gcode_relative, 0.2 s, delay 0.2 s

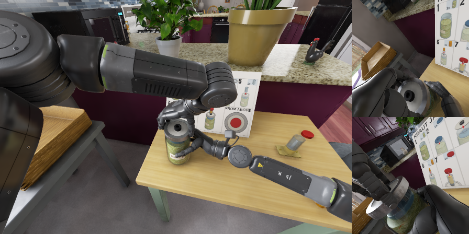R 529 66 104, -25 94 -22, 97 26 2, 89, tips 13 -7 123, 18 100 126, 3 95 126, -13 96 122, -28 94 107. L 529 54 184, 1 0 -100, -45 -89 -1, 83, tips 16 -1 125, 21 -100 126, 3 -100 125, -13 -96 122, -27 -94 107. Base. Camera 212 12 510, 75 12 -65, 13 -99 -3

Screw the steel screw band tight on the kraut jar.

T1 G91 G1 X0.0 Y0.0 Z0.0 A0.0 B0.0 C0.0 S74.1
T2 G91 G1 X-1.5 Y-0.4 Z-0.6 A0.0 B0.3 C-21.9 S69.0
T2 M100 (middle) -0.4 0.9 -0.2
